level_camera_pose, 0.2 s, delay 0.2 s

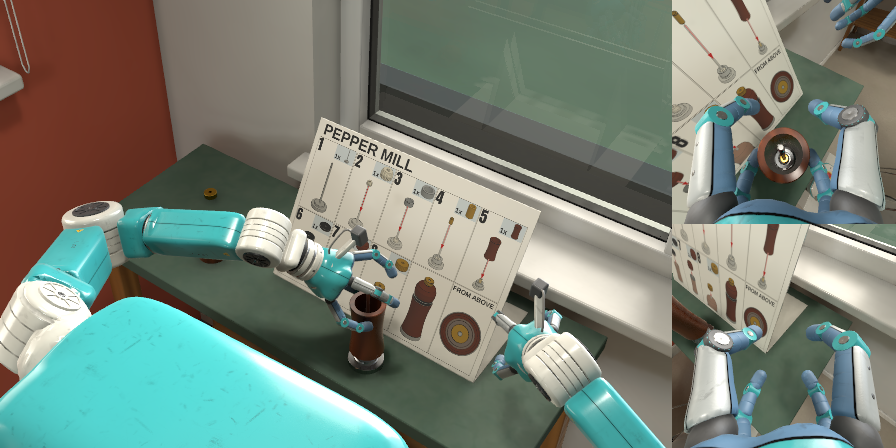R 270 959 827, -2 64 77, 72 54 -43, 66, tips 0 -40 123, 40 0 123, 0 39 123, -39 0 123. L 66 969 922, 79 61 3, 44 -55 -71, 74, tips 0 43 123, 43 0 123, 0 -45 123, -44 0 123. Camera 1121, 0 66 75, 100 0 0
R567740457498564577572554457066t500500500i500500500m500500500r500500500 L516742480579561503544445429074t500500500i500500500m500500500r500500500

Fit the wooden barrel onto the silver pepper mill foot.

L516745481579561503544445429060t500499500i501500499m500532491r533500491
